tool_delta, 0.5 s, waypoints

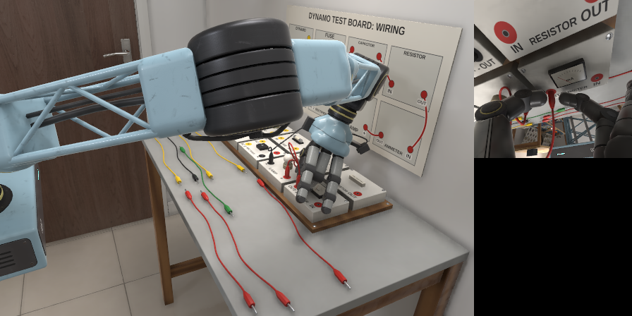R 158 448 746, -41 91 -9, -1 -10 -99, 18, tips 0 -22 158, 30 124 157, 0 20 160, -30 125 157. Camera 503, 0 46 89, 100 0 0

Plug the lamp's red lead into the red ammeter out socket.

R499508423500500500499t500499500i500501500m500500500r500500500
